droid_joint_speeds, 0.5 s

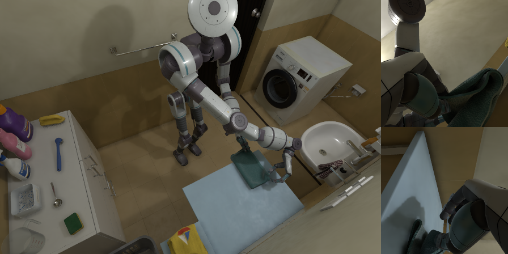R joints 78 -13 -90 33 10 -110 60, 789 10 871, -27 -78 -56, 88 -44 18, 32, tips 22 32 153, 30 84 155, 6 84 154. L joints 2 22 -26 103 7 30 -18, 550 42 844, 93 -29 -22, -7 46 -89, 0, tips 18 -44 154, 28 -63 155, 6 -63 155. Torso joints 534. Base. Camera 754 -751 2055, -40 41 -82, 64 76 6

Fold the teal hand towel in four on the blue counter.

[0.07, 0.11, 0.14, 0.29, 0.04, -0.09, 0.04, 0.73, 0.000, 0.000, 0.000, 0.000, 0.000, 0.000, 0.000, 0.000, 0.000, 0.00, 0.00, 0.00, 0.00, 0.00, 0.00, 0.00, 1.00, 0.000, 0.000, 0.000, 0.000, 0.000, 0.000, 0.000, 0.000, 0.000, 0.000, 0.000, 0.000, 0.000]
